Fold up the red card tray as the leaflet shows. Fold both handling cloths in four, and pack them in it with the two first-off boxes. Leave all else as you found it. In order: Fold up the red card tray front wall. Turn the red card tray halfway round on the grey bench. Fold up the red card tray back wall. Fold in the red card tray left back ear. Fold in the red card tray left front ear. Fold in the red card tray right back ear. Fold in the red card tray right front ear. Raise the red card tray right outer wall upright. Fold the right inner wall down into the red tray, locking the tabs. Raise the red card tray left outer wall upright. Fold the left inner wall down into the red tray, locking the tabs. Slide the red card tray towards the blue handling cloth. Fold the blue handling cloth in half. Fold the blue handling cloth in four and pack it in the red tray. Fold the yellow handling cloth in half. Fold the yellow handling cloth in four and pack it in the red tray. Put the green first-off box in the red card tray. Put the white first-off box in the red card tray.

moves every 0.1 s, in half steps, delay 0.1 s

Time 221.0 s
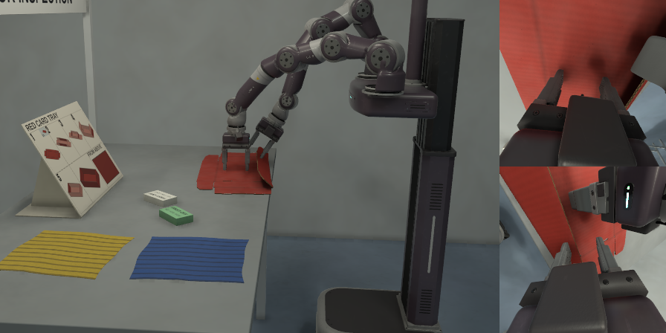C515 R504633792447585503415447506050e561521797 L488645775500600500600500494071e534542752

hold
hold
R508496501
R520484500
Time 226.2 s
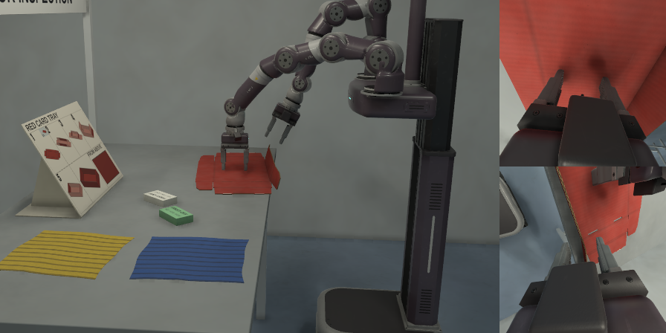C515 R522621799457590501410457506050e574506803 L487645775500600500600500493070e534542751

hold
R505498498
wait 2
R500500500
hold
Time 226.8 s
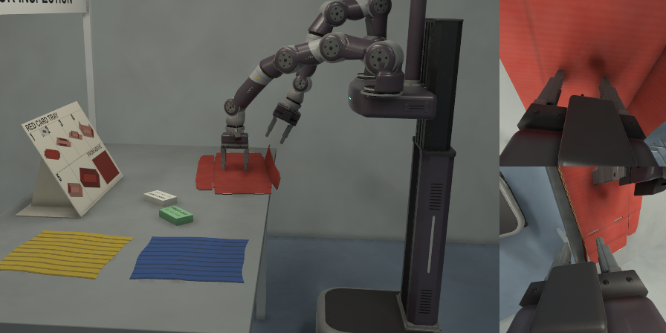C515 R523621798457590501410457506050e575505802 L487645775500600500600500493070e534542751

Re504504500
Re513506501
hold
R502498496501500498500 L503500499
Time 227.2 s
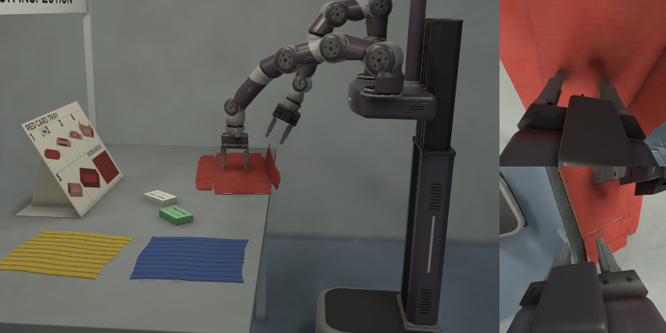C515 R523622799457590501410457506050e576506803 L487645775500600500600500493070e534542752

R500500487500500496500 L503484499
R499504473501498492500e477498483 L500464500
R499502464501496487500 L497448501
R497502459500496487500 L499442497
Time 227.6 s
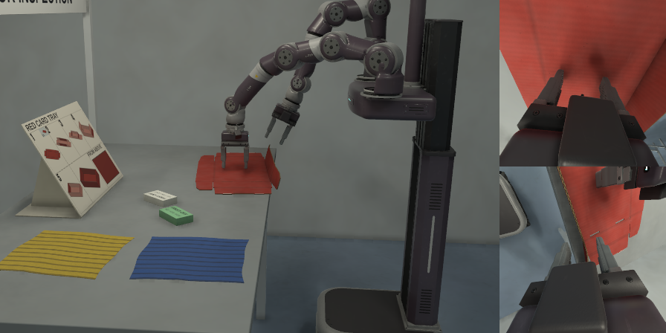C515 R522622796460592502408460506050e573506801 L487642775500600500600500493070e534539752

R498506455500496485500 L501444492
R497506453500496485500 L500442485
R496506450501496483500 L505452465
R494502451500496485500 L508462449
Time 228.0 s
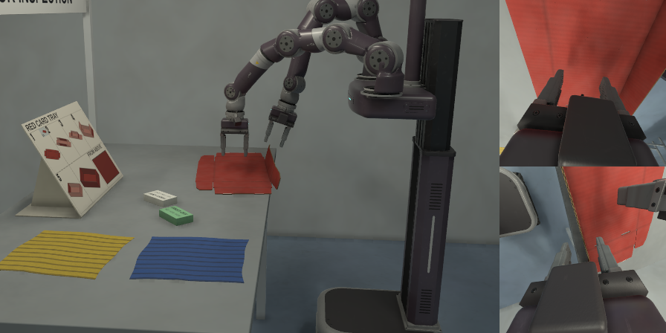C515 R522623787471596501404471503050e562503793 L486630773500600500600500493070e534527750

R496502456500496487500 L508472449
R494500464500498491500 L509480456
R492500470501498492500 L507482461
R493500473501498494500 L508482464
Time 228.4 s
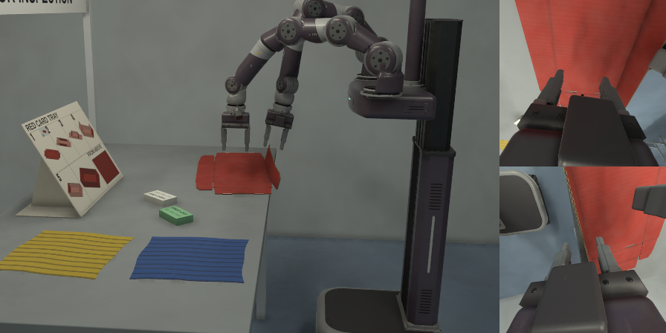C515 R521625778481598502402481500050e551501784 L488624763500600500600500493070e535518744

R495502472499498493500 L507482461
R494500471499498493500e499510488 L507482461
R493500468500498491500 L507482461
R499500460497498488500 L510480454
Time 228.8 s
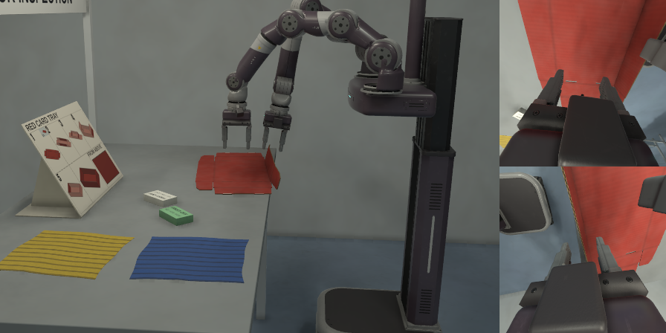C515 R520625772485599502401485499050e548502780 L489620755500600500600500493070e535512740

R495496449497498488500 L509468442
R495504447499498488500 L514476431
R495506449499498488500 L514484430
R495512458498498490500 L516490430
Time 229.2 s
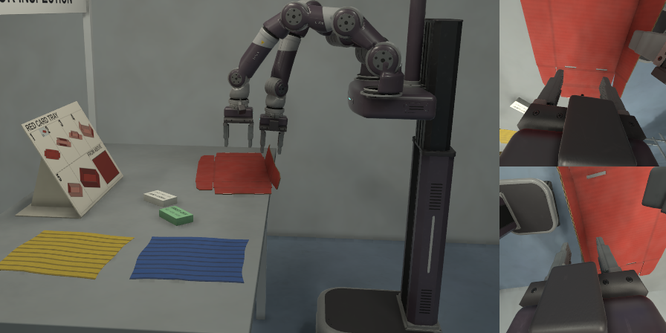C515 R519626762494600501400494498050e549506776 L491616743500600500600500493070e536506733

R497520472499498493500 L516494435
R500528487 L517494439
R500534496498500499500 L518494442
R499536502 L515494448
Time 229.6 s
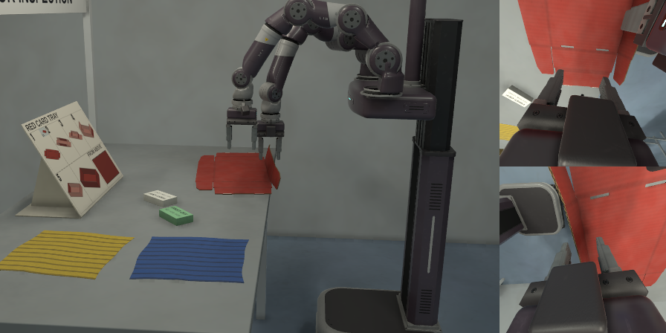C515 R518631756500600501400500496050e548513773 L494614729500600501600500493070e537502724

R499534502 L513496453
R501522503 L510496467
R502508501 L506498487
hold
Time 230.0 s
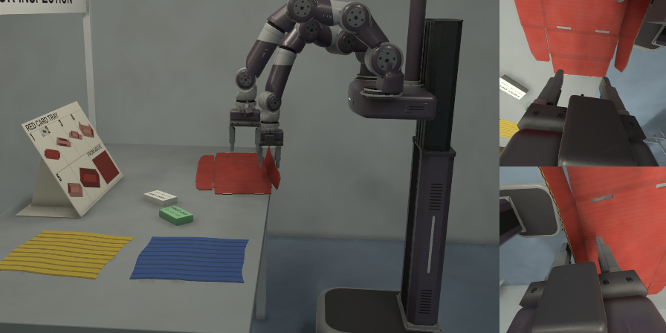C515 R517638755500600500400500496050e546519772 L496614719500600501600500493070e538500718

hold
hold
hold
hold
R503496503 L503498503
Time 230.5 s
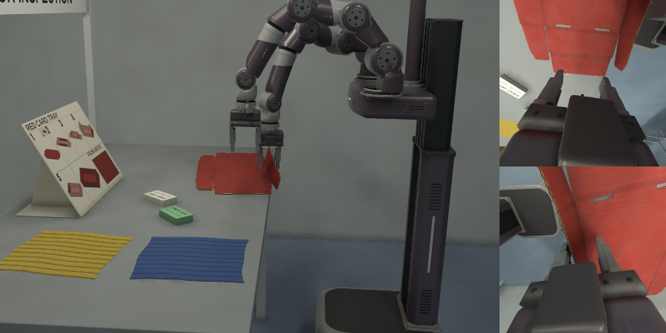C515 R517638755500600500400500496050e546519772 L497614719500600500600500493070e538501718

hold
R501498503
hold
hold
R501498503500500500495
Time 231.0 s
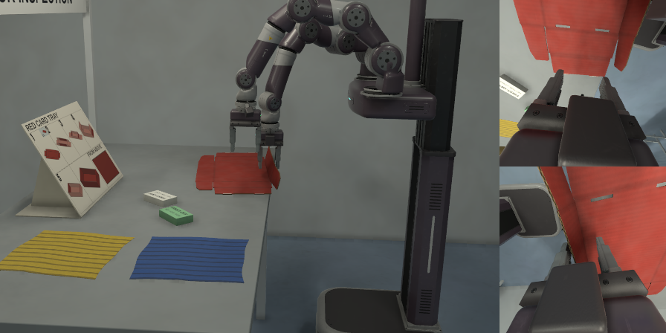C515 R517638756500600500400500497050e546519772 L497614719500600500600500493070e538501718

R499498502
R499498502500500500495
hold
R502498501500500500495
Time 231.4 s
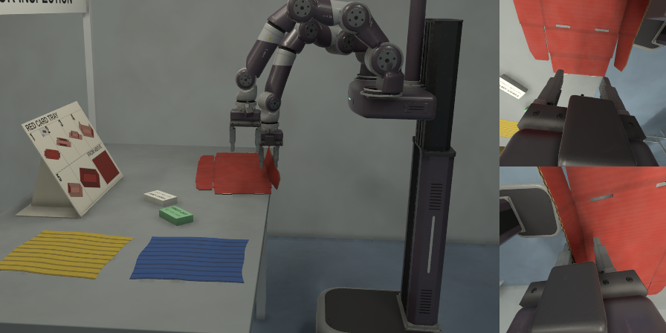C515 R517638756500600500400500497040e546519772 L497614719500600500600500493070e538501718

hold
R502498501500500500495
hold
R501498503499500502495
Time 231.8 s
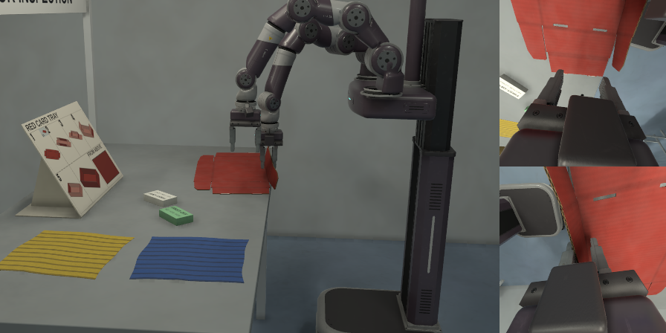C515 R517638756501600500400501497030e546519772 L497614719500600500600500493070e538501718

hold
R502498501500500500495
hold
R502500501500500500495
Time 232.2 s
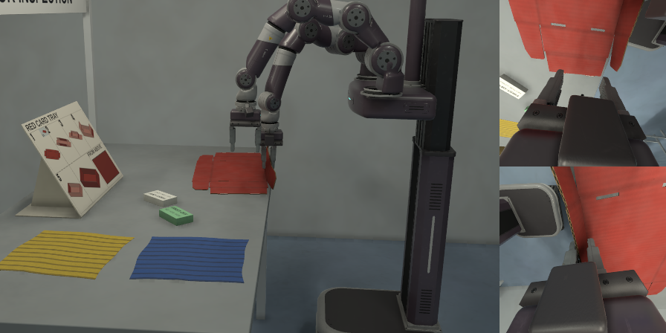C515 R517638756500600500400500497020e546519772 L497614719500600500600500493070e538501718

hold
R501498503500500500495
hold
R504498502500500500497
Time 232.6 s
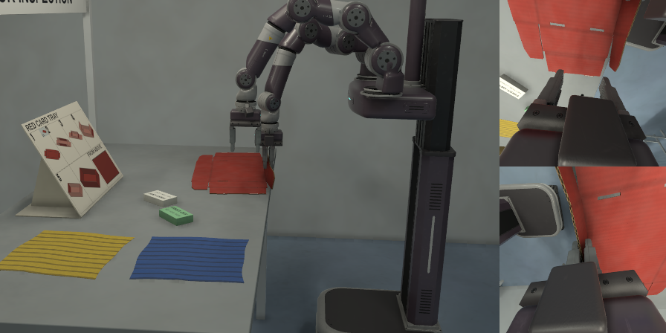C515 R517638756500600500400500497011e546519772 L497614719500600500600500493070e538501718

hold
R502500501500500500497
hold
hold
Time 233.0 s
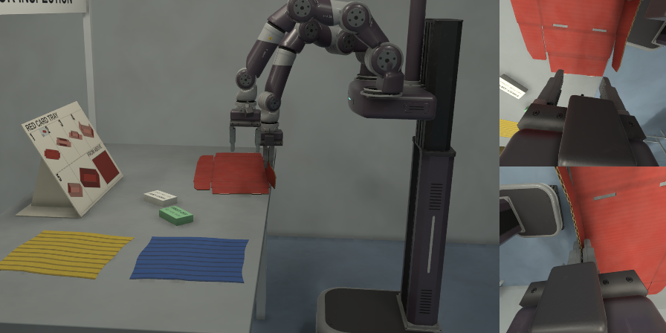C515 R517637756500600500400500497006e546519772 L497614719500600500600500493070e538501718

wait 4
R502496501
R500494500
R498494499500506500500
R498494499500514500500
R498496499500518500500
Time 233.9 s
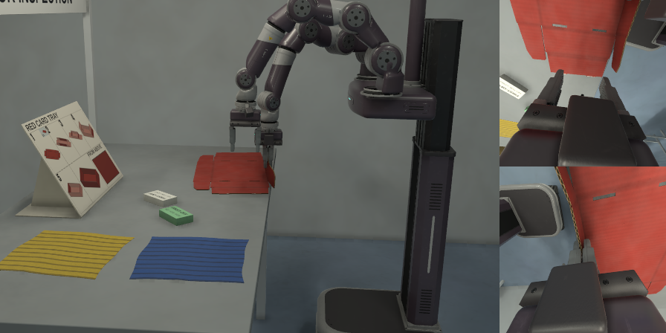C515 R516637755500600500400500498006e546519772 L497614719500600500600500493070e538501718

R496498498500520500500
R495498498500522500500
R493498497500522500500
R493498497500524500500
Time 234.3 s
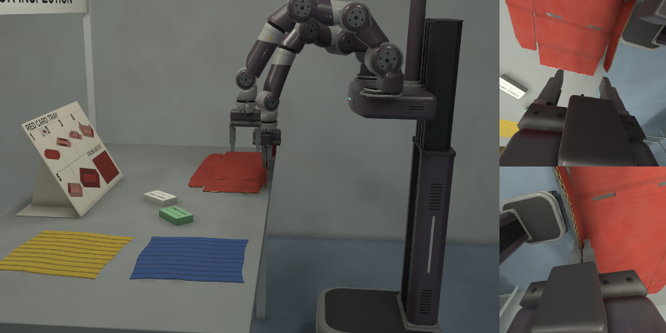C515 R515637755500600500401500513006e546519772 L497614719500600500600500493070e538501718

R492498499500524500500
R489498499500526500500
R488498501500526500500
R488498501500528500500
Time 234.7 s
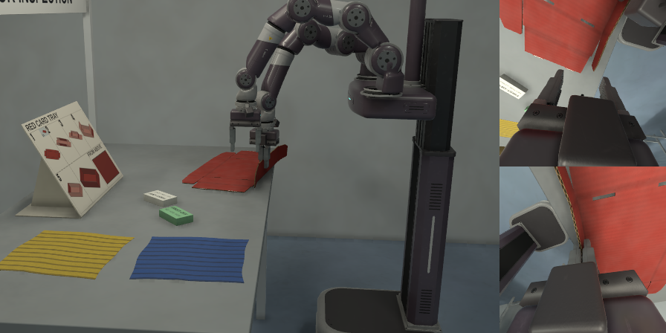C515 R513637754500600500405500531006e546521772 L497614719500600500600500493070e538501718

R486498502500528500500
R483498503500530500500
R482498505500530500500
R482498505499530502500
